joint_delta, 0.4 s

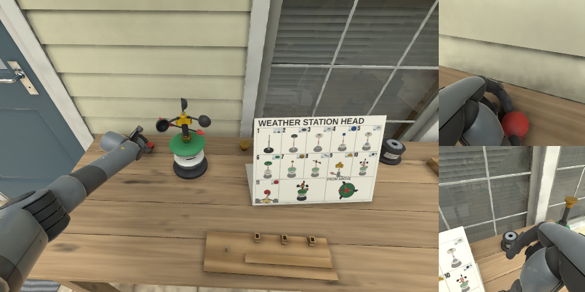R joints -10 64 38 106 74 -77 48, 497 -556 1082, 29 50 -82, 79 -61 -9, 31, tips 17 14 124, 26 78 125, 6 43 75, -13 40 66. L joints 43 41 -49 47 49 -26 74, 764 375 765, 32 -47 -82, -75 -65 8, 18, tips 17 -23 107, 26 -70 109, 6 -44 67, -13 -41 59. Torso joints 644. Base. Head 5 44. Camera 132 7 1403, 72 6 -69, 8 -100 0

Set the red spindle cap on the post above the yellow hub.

R500501501500501499500500t500500500i500500500m500501499r500500499 L495561496595511462521486t501498500i500504499m500499499r500500499 T499 B500500500
